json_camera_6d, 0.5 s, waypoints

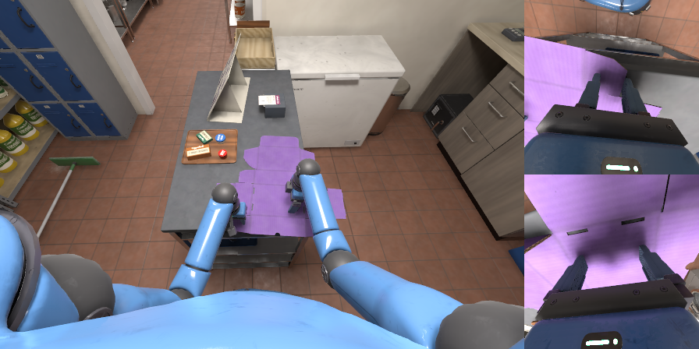R 124 104 915, -13 54 83, -6 83 -55, 93. L -98 181 862, 8 53 84, -100 -1 9, 40. Base. Camera 837, 0 -55 -83
{"right": {"position": [0.124, 0.104, 0.915], "rotation": [0.990, 0.119, 0.081, -0.056, 0.833, -0.551], "gripper": 0.093}, "left": {"position": [-0.098, 0.181, 0.862], "rotation": [-0.055, 0.847, -0.529, -0.996, -0.006, 0.093], "gripper": 0.040}, "base": [0.000, 0.000, 0.000]}

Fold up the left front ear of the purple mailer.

{"right": {"position": [0.123, 0.112, 0.926], "rotation": [0.988, 0.130, 0.088, -0.061, 0.831, -0.553], "gripper": 0.094}, "left": {"position": [-0.078, 0.160, 0.834], "rotation": [-0.055, 0.847, -0.529, -0.994, 0.001, 0.105], "gripper": 0.038}, "base": [0.000, 0.000, 0.000]}
